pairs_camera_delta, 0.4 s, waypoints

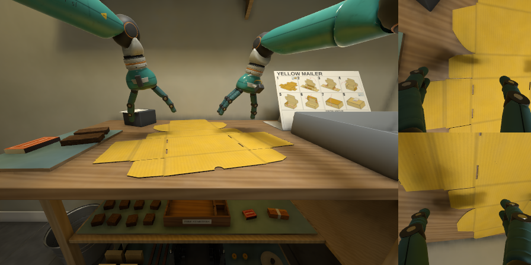R 155 -79 537, -23 84 49, -96 -10 -27, 126, tips 0 -75 146, 12 74 147, -12 74 147. L -168 -72 481, 11 82 55, 97 -21 11, 126, tips 0 75 145, 12 -74 146, -12 -74 147. Base. Head 0 17. Camera 168, 0 -96 -30

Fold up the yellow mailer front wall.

R: position x=+0 y=+46 z=+15 rotation rx=+0.0 ry=-0.3 rz=-0.1 index index_x=+0 index_y=+0 index_z=+0 middle middle_x=+0 middle_y=+0 middle_z=+0 | L: position x=-1 y=+52 z=+11 rotation rx=+0.0 ry=-0.4 rz=-0.3 index index_x=+0 index_y=+0 index_z=+0 | base forward=+0 left=+0 turn_left=+0.0
